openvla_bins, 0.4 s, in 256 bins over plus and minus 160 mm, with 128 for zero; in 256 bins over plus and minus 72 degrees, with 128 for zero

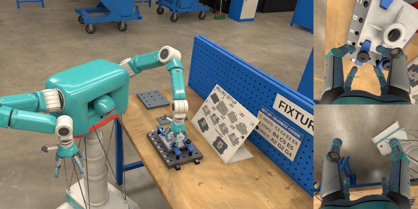R -388 268 1253, -7 84 53, 49 -44 76, 126, tips 0 -73 123, 72 0 123, 0 72 123, -72 0 123. L 103 192 1522, -6 85 53, -3 -53 85, 66, tips 0 40 123, 39 0 123, 0 -40 123, -39 0 123. Base. Camera 1079, 6 -85 -53

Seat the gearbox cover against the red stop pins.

128 128 128 128 128 128 255 128 128 128 128 128 128 128 128 128 128 128 128 130 125 128 129 112 118 134 128 128 128 128 128 128 128 128 128 128 128 128 128 128 128
